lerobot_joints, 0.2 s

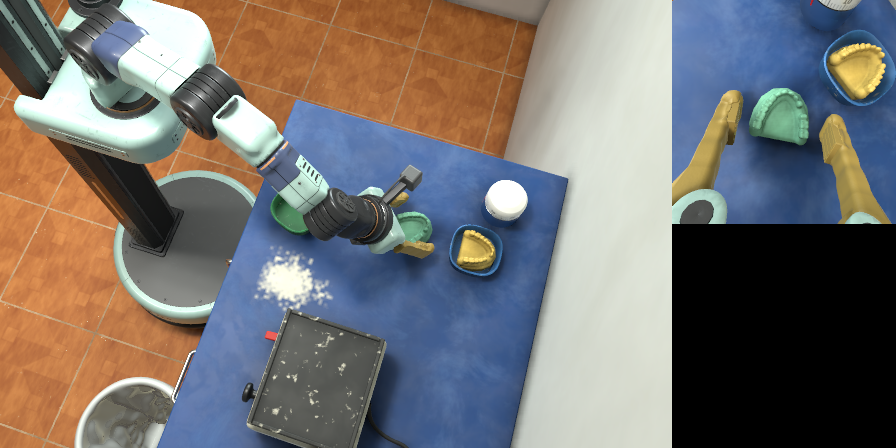R joints 21 64 54 43 52 93, 537 -55 37, 46 40 -80, 66 -75 0, 76. Torso joints 724. Camera 526 -428 978, -10 34 -94, 95 31 1
{"j1.pos": 21.0, "j2.pos": 64.3, "j3.pos": 53.6, "j4.pos": 43.1, "j5.pos": 51.5, "j6.pos": 93.1, "grip.pos": 76, "t1.pos": 723.8}

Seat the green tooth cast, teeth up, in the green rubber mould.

{"j1.pos": 21.0, "j2.pos": 64.8, "j3.pos": 52.6, "j4.pos": 42.8, "j5.pos": 52.3, "j6.pos": 93.1, "grip.pos": 42, "t1.pos": 723.8}
